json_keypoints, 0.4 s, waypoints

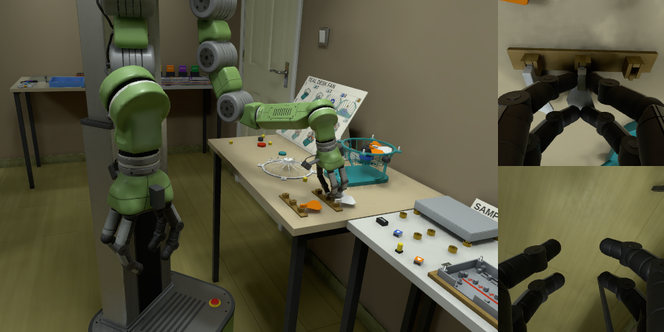R 352 -520 154, 0 0 -100, 34 94 0, 35, tips 19 -26 146, 18 25 147, -18 25 147, -18 -25 146. L 537 162 38, 22 22 -95, -71 70 0, 5, tips 18 11 147, 18 -11 147, -18 -8 147, -18 7 147. Base. Camera 699 -940 516, -36 86 -36, 92 40 5
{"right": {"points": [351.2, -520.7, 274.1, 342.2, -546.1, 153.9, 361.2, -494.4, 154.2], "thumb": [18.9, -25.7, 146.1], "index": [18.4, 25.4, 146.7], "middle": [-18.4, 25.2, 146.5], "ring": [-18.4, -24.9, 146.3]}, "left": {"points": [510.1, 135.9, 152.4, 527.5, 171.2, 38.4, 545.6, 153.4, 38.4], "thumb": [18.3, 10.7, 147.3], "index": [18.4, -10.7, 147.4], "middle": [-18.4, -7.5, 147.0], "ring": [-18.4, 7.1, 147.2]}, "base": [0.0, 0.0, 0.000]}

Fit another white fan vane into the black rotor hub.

{"right": {"points": [351.5, -520.6, 273.9, 342.5, -546.2, 153.8, 361.4, -494.4, 154.0], "thumb": [18.9, -25.9, 146.1], "index": [18.4, 25.8, 146.8], "middle": [-18.4, 25.5, 146.6], "ring": [-18.4, -25.2, 146.4]}, "left": {"points": [510.5, 136.1, 163.4, 529.3, 169.8, 49.4, 543.7, 155.9, 49.4], "thumb": [18.3, -0.3, 141.8], "index": [18.4, 4.8, 139.9], "middle": [-18.4, 5.1, 140.0], "ring": [-18.4, -5.2, 139.8]}, "base": [0.0, 0.1, 0.000]}
